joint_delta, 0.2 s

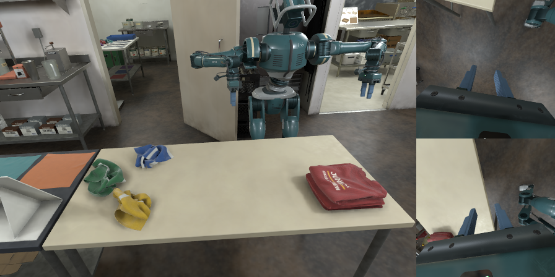R joints 54 85 -47 127 85 -89 -50, 368 -358 1014, 18 0 -98, -98 0 -18, 41. L joints 107 87 -102 127 87 -85 -50, 366 362 1009, 17 1 -99, -99 0 -17, 41. Torso joints 418. Base. Camera 1525 -512 1524, -85 1 -53, 4 100 -5

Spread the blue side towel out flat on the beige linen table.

R500500500499500500500500 L500499500500500500500500 B503470500
